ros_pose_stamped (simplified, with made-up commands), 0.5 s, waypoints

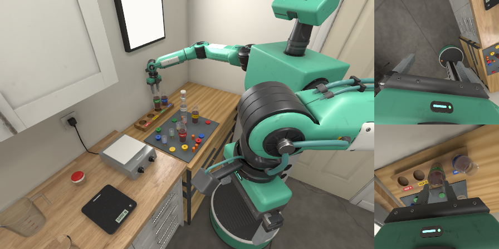R 543 -723 218, 0 1 -100, -85 -53 -1, 39. L 542 448 589, 0 0 -100, 0 -100 0, 110. Base. Camera 689 583 932, -23 -74 -64, -95 30 -1
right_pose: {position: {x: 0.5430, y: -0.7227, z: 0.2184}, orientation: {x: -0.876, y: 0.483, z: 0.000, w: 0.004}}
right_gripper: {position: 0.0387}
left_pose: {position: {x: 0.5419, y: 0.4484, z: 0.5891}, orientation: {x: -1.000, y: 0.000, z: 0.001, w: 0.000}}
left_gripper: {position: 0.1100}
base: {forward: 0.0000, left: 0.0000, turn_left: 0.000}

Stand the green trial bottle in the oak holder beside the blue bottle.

right_pose: {position: {x: 0.5424, y: -0.7215, z: 0.1914}, orientation: {x: -0.876, y: 0.483, z: 0.000, w: 0.004}}
right_gripper: {position: 0.0287}
left_pose: {position: {x: 0.5414, y: 0.4488, z: 0.5891}, orientation: {x: -1.000, y: 0.000, z: 0.001, w: 0.000}}
base: {forward: 0.0000, left: 0.0000, turn_left: 0.001}
